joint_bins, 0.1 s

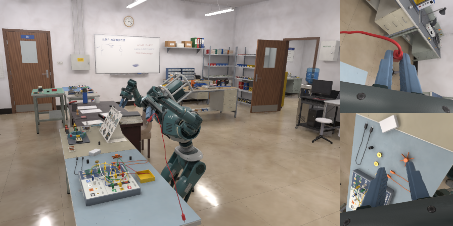R joints 114 69 -63 113 -80 113 106, 386 -328 401, 44 0 -90, -78 -50 -38, 30. L joints 137 59 -102 70 -137 93 -78, 502 619 539, 42 80 -44, 73 -1 69, 12. Torso joints 353. Base. Camera 925 1719 846, -42 -88 -23, -90 43 2

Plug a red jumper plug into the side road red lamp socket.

128 128 128 128 128 128 128 69 123 132 125 144 128 132 130 0 128 128 128 128
